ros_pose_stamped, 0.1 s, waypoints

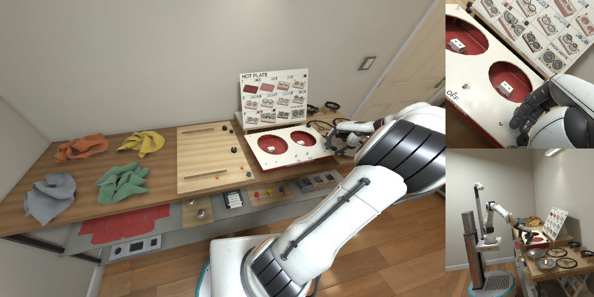R 495 -454 93, 1 0 -100, 95 30 1, 27, tips 22 43 177, 34 89 178, 9 93 179, -14 57 94, -30 56 84. Base. Head -5 45. Camera 21 148 622, 70 -6 -71, -9 -100 0
pose: {position: {x: 0.4954, y: -0.4538, z: 0.0927}, orientation: {x: 0.590, y: 0.807, z: 0.003, w: 0.002}}
gripper: {position: 0.0272}
thumb: {thumb_x: 0.0217, thumb_y: 0.0429, thumb_z: 0.1766}
index: {index_x: 0.0335, index_y: 0.0895, index_z: 0.1781}
middle: {middle_x: 0.0091, middle_y: 0.0934, middle_z: 0.1791}
ring: {ring_x: -0.0139, ring_y: 0.0570, ring_z: 0.0940}
little: {little_x: -0.0300, little_y: 0.0558, little_z: 0.0841}
base: {forward: 0.0000, left: 0.0000, turn_left: 0.000}
head: {pan: -0.087, tilt: 0.787}

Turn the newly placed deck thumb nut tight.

pose: {position: {x: 0.5083, y: -0.4884, z: 0.0914}, orientation: {x: 0.591, y: 0.807, z: -0.002, w: 0.001}}
gripper: {position: 0.0247}
thumb: {thumb_x: 0.0211, thumb_y: 0.0424, thumb_z: 0.1768}
index: {index_x: 0.0333, index_y: 0.0888, index_z: 0.1779}
middle: {middle_x: 0.0089, middle_y: 0.0897, middle_z: 0.1781}
ring: {ring_x: -0.0140, ring_y: 0.0570, ring_z: 0.0933}
little: {little_x: -0.0297, little_y: 0.0559, little_z: 0.0840}
base: {forward: -0.0001, left: 0.0000, turn_left: 0.000}
head: {pan: -0.087, tilt: 0.784}
